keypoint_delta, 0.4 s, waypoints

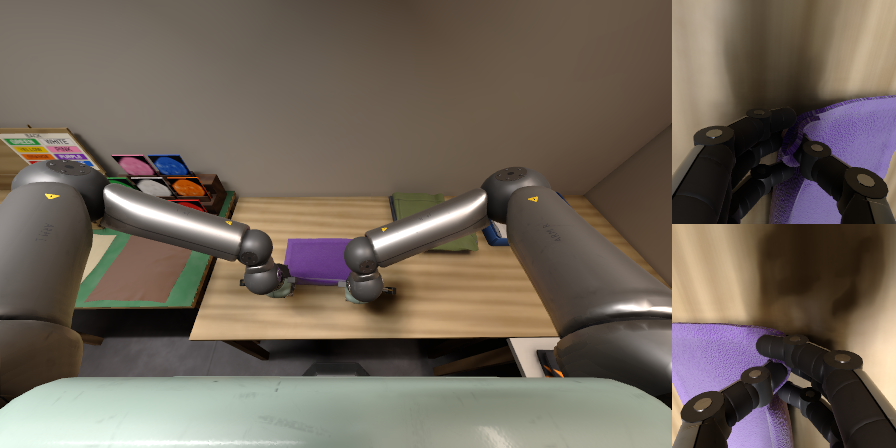R 64 683 272, 0 94 34, -7 34 -94, 0, tips 0 -7 143, 23 -10 140, 0 12 149, -23 1 145. L -160 681 287, 0 94 34, 0 -34 94, 3, tips 0 12 146, 23 -1 145, 0 -9 148, -23 3 143. Base. Head 0 52. Camera 1488, 0 79 61, 100 0 0

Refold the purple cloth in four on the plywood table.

R501499498499502497499499505t500520488i500500501m500480491r500490494 L500499498500502497500499506t500470482i500510495m500522490r500506497 B395500502
